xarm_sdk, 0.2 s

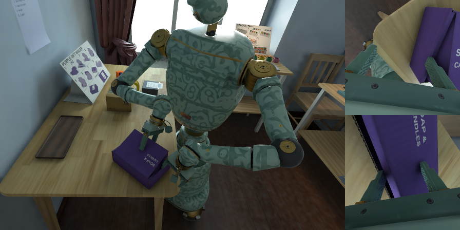R 372 -55 840, 43 0 -90, 90 -1 43, 67. L 400 117 804, 0 -30 -95, -5 -95 30, 94. Base. Camera 842 350 1516, -67 -42 -61, -59 80 11
right.set_servo_cartesian([371.9, -55.5, 840.4, 154.3, -0.2, 89.5])
right.set_gripper_position(514)
left.set_servo_cartesian([400.4, 116.5, 803.6, 162.6, -0.8, -3.0])
left.set_gripper_position(724)
base.move(0.0, 0.0, 0.0)

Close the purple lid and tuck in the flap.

right.set_servo_cartesian([360.6, -55.8, 838.6, 161.3, -0.2, 89.5])
right.set_gripper_position(531)
left.set_servo_cartesian([399.0, 117.1, 796.3, 164.6, -0.4, -3.3])
left.set_gripper_position(719)
